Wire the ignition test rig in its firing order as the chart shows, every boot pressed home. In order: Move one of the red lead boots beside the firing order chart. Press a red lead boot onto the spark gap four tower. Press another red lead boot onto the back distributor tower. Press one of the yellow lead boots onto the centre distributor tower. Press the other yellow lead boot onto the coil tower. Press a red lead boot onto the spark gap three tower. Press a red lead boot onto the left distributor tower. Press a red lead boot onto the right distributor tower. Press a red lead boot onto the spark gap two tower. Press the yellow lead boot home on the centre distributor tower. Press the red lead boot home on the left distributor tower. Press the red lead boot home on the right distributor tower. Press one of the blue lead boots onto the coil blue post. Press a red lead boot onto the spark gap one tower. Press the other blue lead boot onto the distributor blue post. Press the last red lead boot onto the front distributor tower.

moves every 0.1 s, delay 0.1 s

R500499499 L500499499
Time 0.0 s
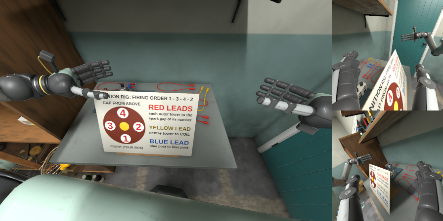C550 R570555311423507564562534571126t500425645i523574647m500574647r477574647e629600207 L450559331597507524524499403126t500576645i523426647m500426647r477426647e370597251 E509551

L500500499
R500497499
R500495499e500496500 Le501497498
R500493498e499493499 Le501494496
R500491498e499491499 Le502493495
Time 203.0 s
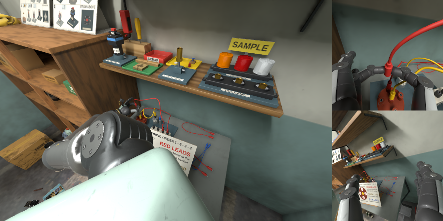C542 R606557224504507600594534494126t500425645i523574647m500574647r477574647e560602113 L446647425569514571572497431008t500514627i523422645m500489629r477423645e407601301 E561543

hold
hold
hold
hold
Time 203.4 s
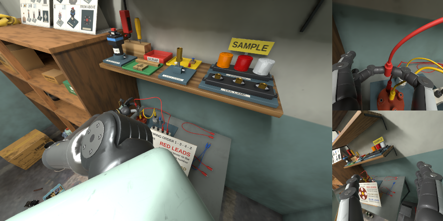C542 R606557224504507600594534494126t500425645i523574647m500574647r477574647e560602114 L446647425569514571572497431008t500514627i523422645m500489629r477423645e407601302 E561543

hold
hold
hold
hold
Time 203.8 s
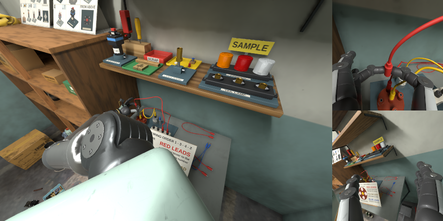C542 R606557224504507600594534494126t500425645i523574647m500574647r477574647e560602113 L446647425569514571572497431008t500514627i523422645m500489629r477423645e407601301 E561543

hold
hold
hold
hold
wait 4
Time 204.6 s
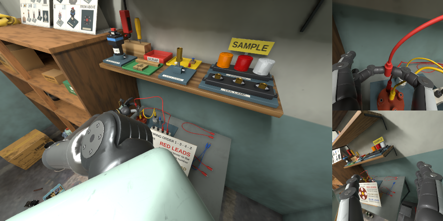C542 R606557224504507600594534494126t500425645i523574647m500574647r477574647e560602113 L446647425569514571572497431008t500514627i523422645m500489629r477423645e407601301 E561543

L500498502498500502500
L500496506495500505500
L500493512491500510500
L500491517487499514500e491476519
L500493518485499516500e496479524
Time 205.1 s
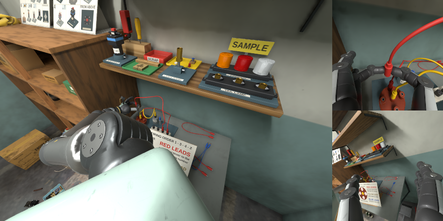C542 R606557224504507600594534494126t500425645i523574647m500574647r477574647e560602114 L446645429566529569573498431008t500514627i523422645m500489629r477423645e404594307 E561543

L499496515486500516500e501484526
L497503508490501512500e504492521
L496511500494502507500e505500512
L494517493498503503500e505507504
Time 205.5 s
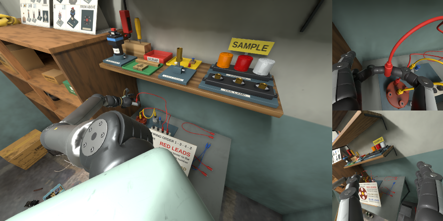C542 R606557224504507600594534494126t500425645i523574647m500574647r477574647e560602113 L445646433559552562573500431008t500514627i523422645m500489629r477423645e405591315 E561543

L494520489500504500500e505509499
L494521487502504497500e504510496
L495520487504504495500e504510495
L496520486506504494500e505512495
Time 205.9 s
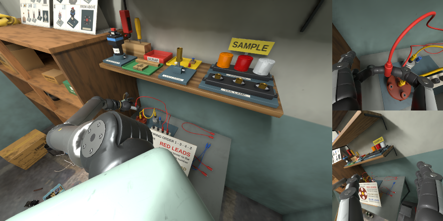C542 R606557224504507600594534494126t500425645i523574647m500574647r477574647e560602113 L443655429563551559569500427008t500514627i523422645m500489629r477423645e407595314 E561543

L498519486507504493500e506512496
L500518489507503493500
L501516492505503494500
L502514496503502496500
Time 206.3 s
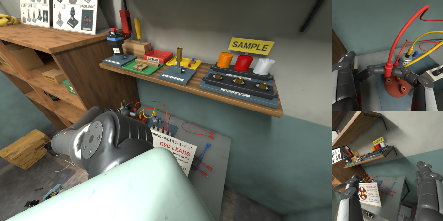C542 R606557224504507600594534494126t500425645i523574647m500574647r477574647e560602113 L443663425570538560565501424008t500514627i523422645m500489629r477423645e410600314 E561543

L502511499
L503508501
L502504501
hold
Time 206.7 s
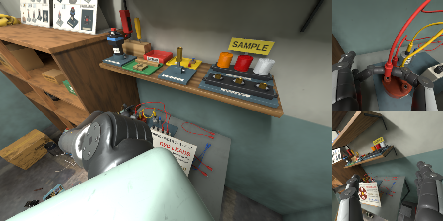C542 R606557224504507600594534494126t500425645i523574647m500574647r477574647e560602113 L444667424572536560564500423008t500514627i523422645m500489629r477423645e412601316 E561543

L500500499
hold
hold
hold
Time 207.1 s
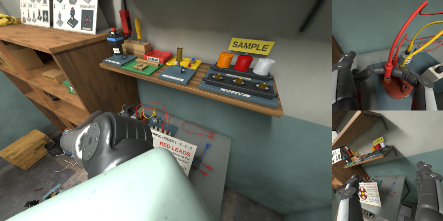C542 R606557224504507600594534494126t500425645i523574647m500574647r477574647e560602113 L444668424572536560564500423008t500514627i523422645m500489629r477423645e412601316 E561543

hold
hold
hold
L500499499501500500500
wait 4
L499504499501500498500
L499509498502500497500
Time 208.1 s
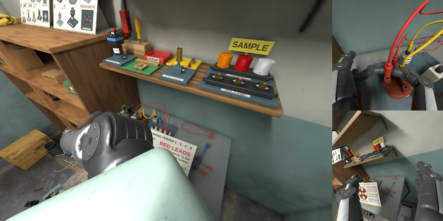C542 R606557224504507600594534494126t500425645i523574647m500574647r477574647e560602113 L443669424572534560564501423008t500514627i523422645m500489629r477423645e413602317 E561543

L500508498502500498500
L501504499
L501503500
L501503500
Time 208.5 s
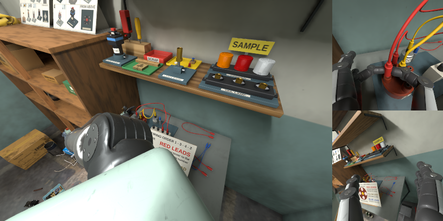C542 R606557224504507600594534494126t500425645i523574647m500574647r477574647e560602113 L444671424573532561564501423008t500514627i523422645m500489629r477423645e415603318 E561543

L500503499
L500504500t500485492i500501500m500525482
L500505500
L500505500
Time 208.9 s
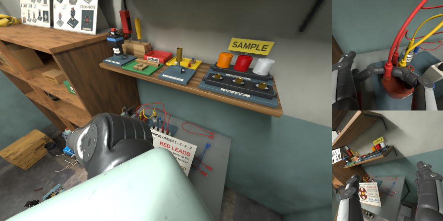C542 R606557224504507600594534494126t500425645i523574647m500574647r477574647e560602114 L444672425573532561564501423008t500514627i523423645m500489629r477423645e415603320 E561543

hold
hold
hold
L500504500498500503500
L500505500496500505500
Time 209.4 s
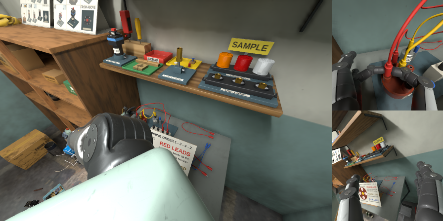C542 R606557224504507600594534494126t500425645i523574647m500574647r477574647e560602114 L444672425573533560563501423008t500514627i523423645m500489629r477423645e415603320 E561543

L500508500496500505500
L501511500
L500514500498499502500
L500516500t500485491m500524483
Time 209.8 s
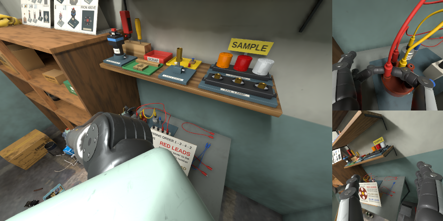C542 R606557224504507600594534494126t500425645i523574647m500574647r477574647e560602115 L444674425571538559563501422008t500514627i523423645m500489629r477423645e415602321 E561543

L500514500
L500512500
hold
hold
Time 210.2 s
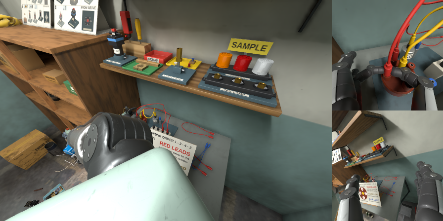C542 R606557224504507600594534494126t500425645i523574647m500574647r477574647e560602115 L444674426571538559563501422007t500514626i523423645m500489629r477423645e415602322 E561543

hold
L500507500500499500500
L499502500501499499500
L500501500501499498500
L500500500
hold
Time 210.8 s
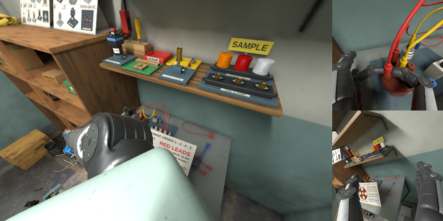C542 R606557224504507600594534494126t500425645i523574647m500574647r477574647e560602114 L444674424572537559563501423008t500514627i523423645m500489629r477423645e415603319 E561543

hold
L500499500
L500497500
hold
hold
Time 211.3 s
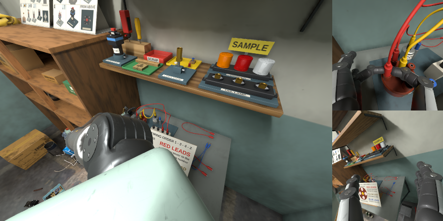C542 R606557224504507600594534494126t500425645i523574647m500574647r477574647e560602113 L444674424571537559564501423008t500514627i523423645m500489629r477423645e414603318 E561543

hold
Lt500492496m500514493
L500498500t500500499m500501500
L500499500t500501500m500501500
L501499500m500500499
Lt500500499m500500499
Lt500501499i500498499m500499499r500498499
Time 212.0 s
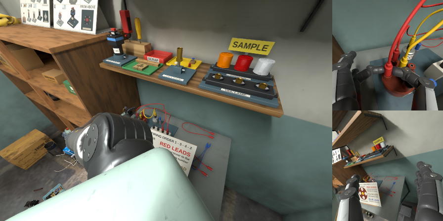C542 R606557224504507600594534494126t500425645i523574647m500574647r477574647e561602113 L444674424571536560564501423012t500516628i523423645m500487630r477423645e415603319 E561543

Lt500504500i500495498m500495500r500495498
Lt500504500
Lt500504501m500496500
Lt500504501m500499500
